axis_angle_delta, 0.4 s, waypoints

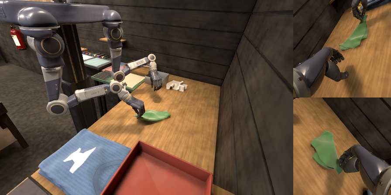R 377 45 898, 9 4 -100, 91 40 10, 0, tips 16 46 122, 21 54 125, 4 54 125, -13 50 122, -28 51 109. L 338 360 927, 4 -4 -100, -76 64 -6, 44, tips 15 -17 124, 21 -76 126, 4 -76 125, -12 -77 122, -28 -79 110. Base. Camera 701 -535 1469, -36 75 -55, 89 46 5

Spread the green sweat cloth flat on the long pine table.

right position: -1.1 -3.7 -3.3; rotation: -0.28 0.85 0.45 2.0; gripper: 0.0; thumb: 0.1 1.0 -0.4; index: -0.1 -0.8 -0.3; middle: 0.0 -0.4 -0.2; ring: 0.0 -0.1 0.0; little: 0.0 0.0 0.0
left position: 0.1 -3.2 -0.5; rotation: 0.35 0.30 0.89 1.2; thumb: 0.0 0.1 0.0; index: 0.0 0.0 0.0; middle: 0.0 0.0 0.0; ring: 0.0 0.0 0.0; little: 0.0 0.0 0.0
base: 0.0 0.0 0.0
